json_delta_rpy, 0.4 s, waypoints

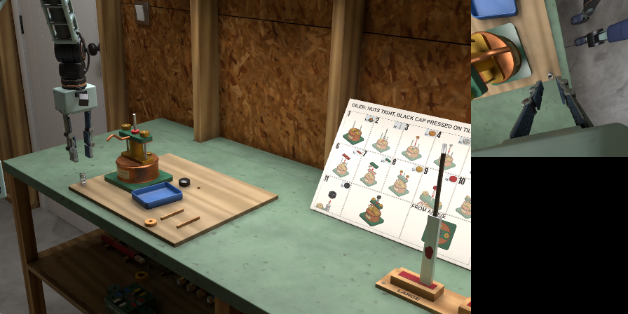R 433 189 109, 0 1 -100, -100 0 0, 34. Base. Camera -304 -1131 650, 66 66 -36, 70 -71 0

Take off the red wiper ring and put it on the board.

{"arm": {"position": {"x": 53.2, "y": -37.4, "z": 113.2}, "rotation": {"roll": -0.1, "pitch": 0.3, "yaw": 0.0}}, "base": {"forward": 0.0, "left": 0.1, "turn_left": 0.0}}
